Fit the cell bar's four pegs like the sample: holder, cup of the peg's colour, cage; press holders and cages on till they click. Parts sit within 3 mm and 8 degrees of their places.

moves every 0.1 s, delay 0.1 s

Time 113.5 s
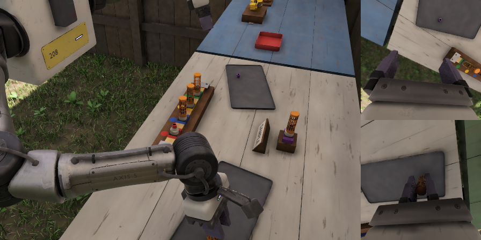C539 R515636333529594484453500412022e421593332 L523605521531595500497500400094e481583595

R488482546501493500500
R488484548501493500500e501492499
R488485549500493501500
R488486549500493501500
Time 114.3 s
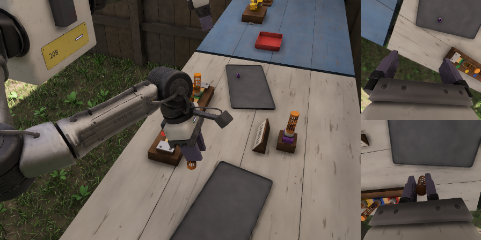C539 R505623373532594490471500404022e422589333 L523605521531595500497501400094e481583595

R488493551500493500500
R487495551500493501500
R487497550500493501500
R489501545500493500500
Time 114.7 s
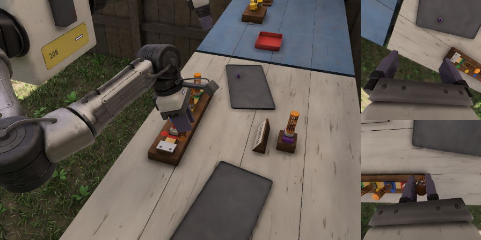C539 R500620394533594493481500402022e430588337 L523605521531595500497501400094e481583595

R490504538501494500500
R493508526501496500500
R496509514500498500500
R499508506500499500500
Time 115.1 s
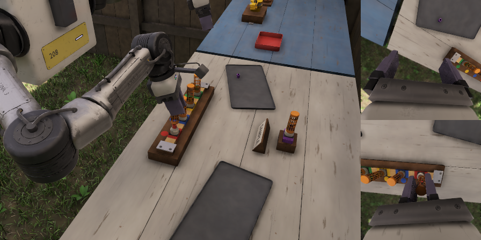C539 R495621410533594497489500401022e437590343 L523605521531595500497501400094e481583595

R500505502
R500503500
R500502499
hold
